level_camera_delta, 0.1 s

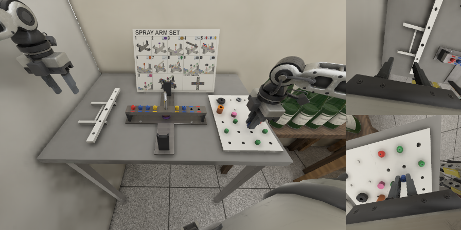R 291 372 311, 0 100 0, -1 0 -100, 15. L -374 269 378, 0 100 0, 100 0 -1, 52. Base. Head -20 46. Camera 417, 0 72 69, 100 0 0

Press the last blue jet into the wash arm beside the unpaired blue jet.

R448481518500500500485 L500500500
